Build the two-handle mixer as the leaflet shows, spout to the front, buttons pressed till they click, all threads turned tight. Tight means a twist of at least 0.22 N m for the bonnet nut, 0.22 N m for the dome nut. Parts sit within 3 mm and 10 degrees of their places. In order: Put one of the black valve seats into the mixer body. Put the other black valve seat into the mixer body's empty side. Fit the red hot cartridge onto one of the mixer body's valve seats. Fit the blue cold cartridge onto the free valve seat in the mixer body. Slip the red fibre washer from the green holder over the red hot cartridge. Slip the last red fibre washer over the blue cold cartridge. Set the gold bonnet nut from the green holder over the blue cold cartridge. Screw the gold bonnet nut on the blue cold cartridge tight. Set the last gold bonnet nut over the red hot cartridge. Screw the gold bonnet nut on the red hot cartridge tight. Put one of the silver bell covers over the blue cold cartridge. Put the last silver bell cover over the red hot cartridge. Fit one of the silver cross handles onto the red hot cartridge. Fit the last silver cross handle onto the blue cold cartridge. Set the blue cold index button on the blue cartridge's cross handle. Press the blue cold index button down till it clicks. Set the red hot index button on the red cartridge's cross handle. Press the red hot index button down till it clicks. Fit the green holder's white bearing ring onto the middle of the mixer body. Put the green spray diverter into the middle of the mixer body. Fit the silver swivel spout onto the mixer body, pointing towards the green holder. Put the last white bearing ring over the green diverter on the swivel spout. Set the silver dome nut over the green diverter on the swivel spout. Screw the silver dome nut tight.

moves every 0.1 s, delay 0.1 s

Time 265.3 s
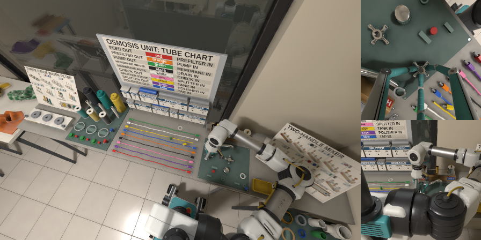C560 R546740322500600500400500504016t500483699i516509700m493504699e620666274

R499471502500499499500
R501457504
R503443509
R507437516500498500500t500507498i491493496m507496497e500467501
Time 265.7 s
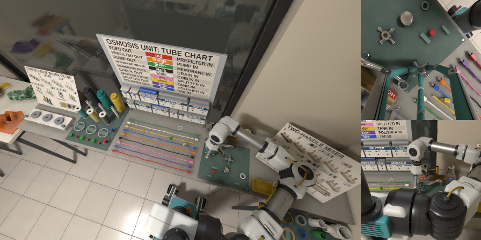C560 R547727324500600500400500503016t500483699i516509700m493504699e619661275

R511441530i490492496m508496497
R515451545500498500500t500508498m509496497
R518463557
R519473564500499500500m508496497
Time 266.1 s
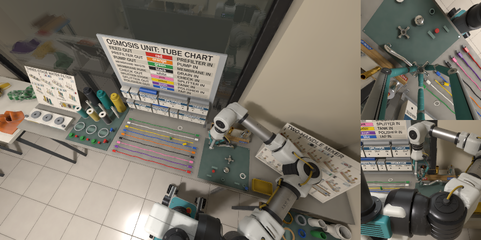C560 R552711339500600499400500501015t500483699i516509700m494504699e616652278

R520480567i489492496
R520487568501499500500
R519494565501499499500
R517502559501499499500
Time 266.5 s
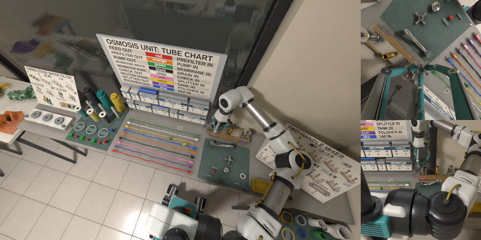C560 R558708358499600499400499500015t500483699i516509700m494503699e608649286

R512510542
R507516524
R502514509
hold
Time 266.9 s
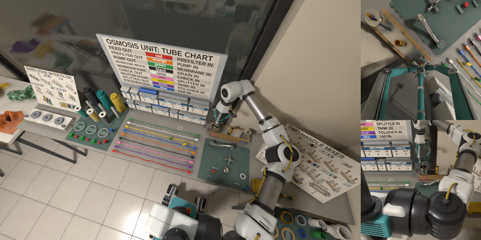C560 R562712368500600499400500500015t500483699i516509700m494503699e603650290

hold
hold
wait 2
R499501500
R499503500
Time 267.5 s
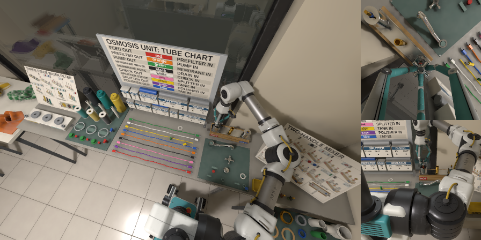C560 R562713369500600500400500500015t500483699i516509700m494503699e603650290

R499504500
R499504500
R499504499
R499504499
